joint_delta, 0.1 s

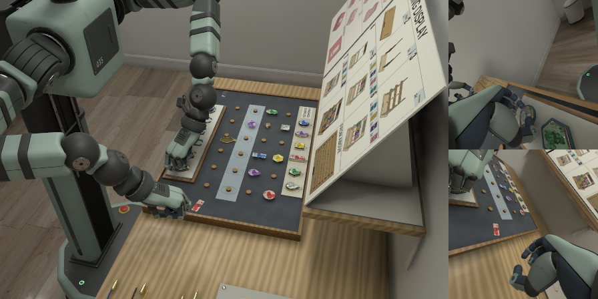R joints 144 92 30 124 49 9 -86, 417 -336 84, 1 -1 -100, 91 41 0, 8, tips 15 25 91, 15 54 91, 5 36 62, -8 34 56. L joints 104 -4 54 92 18 -22 -98, 359 -130 38, 0 5 -100, 42 91 4, 11, tips 15 -22 91, 15 -55 92, 6 -37 53, -8 -36 47. Torso joints 763. Base. Camera 705 -895 805, -21 73 -65, 97 26 -3

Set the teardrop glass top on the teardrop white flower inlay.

R500500500500500500500501t500500500i500500500m500500500r500500500 L500500500500500500500499t501501500m500500500r500500500 B500500500
